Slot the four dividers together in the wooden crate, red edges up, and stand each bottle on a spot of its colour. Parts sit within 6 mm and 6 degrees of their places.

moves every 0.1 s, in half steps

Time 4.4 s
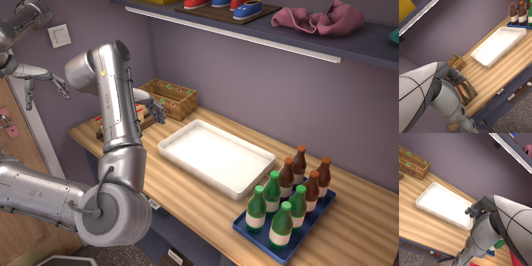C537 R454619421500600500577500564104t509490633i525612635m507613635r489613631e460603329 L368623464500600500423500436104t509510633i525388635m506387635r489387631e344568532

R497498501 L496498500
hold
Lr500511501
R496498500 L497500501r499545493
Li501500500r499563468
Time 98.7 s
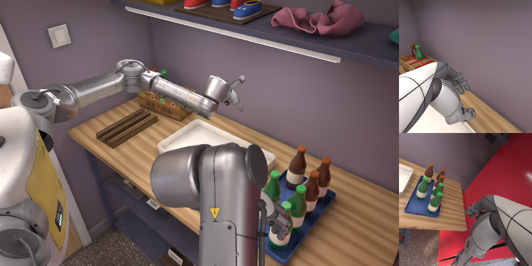C537 R518619330500600500594500535104t509490633i525612635m507613635r489613631e494603241 L537652499557580519529502404040t514477634i525421636m506421635r489456571e432617498

L568500415502516499500e569508452
L570500415501516497500e565506450
L569502416499516498500e563506447
L570502415499518498500e562506443
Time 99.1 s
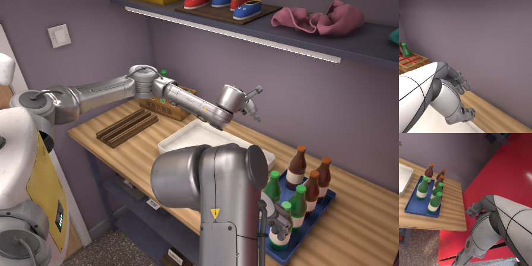C537 R518619330500600500594500535104t509490633i525612635m507613635r489613631e494603241 L552653482559580513518502402040t514477634i525421636m506421635r489456571e445618488

L569502416501518497500e561502441
L569502416501516497500
L569502416502516499500
L569504416500516500500
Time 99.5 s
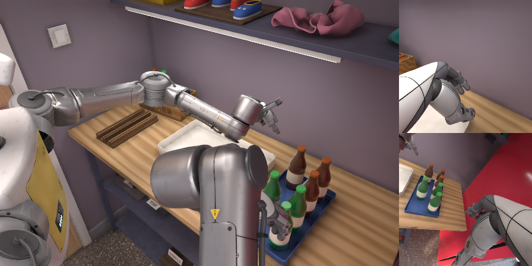C537 R518619330500600500594500535104t509490633i525612635m507613635r489613631e494603241 L565654466561579507508503400040t514477634i525421636m506421635r489456571e457619475

L569504416499518498500e553500425
L565504419501516497500e551494422
L562502424501516497500
L550502439499512498500
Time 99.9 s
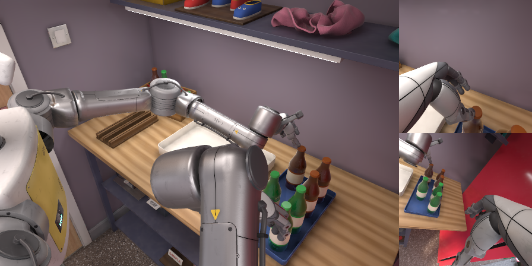C537 R518619330500600500594500535104t509490633i525612635m507613635r489613631e494603241 L580655449561579501497503400040t514477634i525421636m506421635r489456571e467618460

L535500459499508498500
L516500481
L502498496501502497500
hold
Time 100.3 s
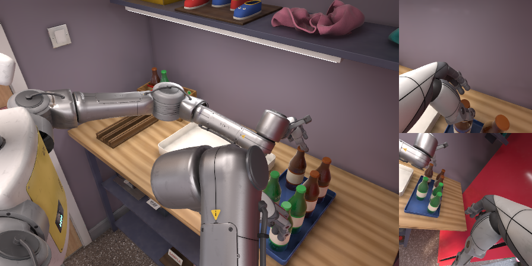C537 R518619330500600500594500535104t509490633i525612635m507613635r489613631e494603241 L585655443562579498493503400040t514477634i525421636m506421635r489456571e470619453

hold
hold
hold
L495500503
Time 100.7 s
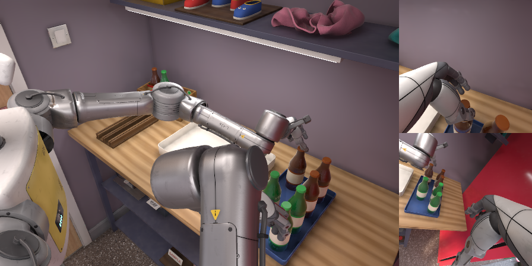C537 R518619330500600500594500535104t509490633i525612635m507613635r489613631e494603241 L585655443562579498493503400040t514477634i525421636m506421635r489456571e470619453

hold
hold
L495498503
hold
